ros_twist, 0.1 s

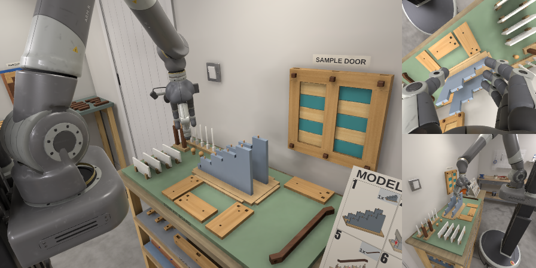R 473 275 278, 3 0 -100, 40 91 1, 77, tips 0 -58 176, 30 42 178, 0 42 178, -30 42 178. Base. Camera 93 -557 647, 43 81 -41, 86 -50 -11

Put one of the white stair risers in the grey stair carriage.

twist: {linear: {x: -0.080, y: 0.132, z: -0.071}, angular: {x: 0.04, y: -0.02, z: -0.57}}
gripper: {position: 0.056}
thumb: {thumb_x: 0.000, thumb_y: 0.029, thumb_z: 0.002}
index: {index_x: 0.000, index_y: -0.036, index_z: 0.000}
middle: {middle_x: 0.000, middle_y: -0.036, middle_z: 0.000}
ring: {ring_x: 0.000, ring_y: -0.036, ring_z: 0.000}
cmd_vel: {linear: {x: 0.000, y: 0.000}, angular: {z: 0.00}}
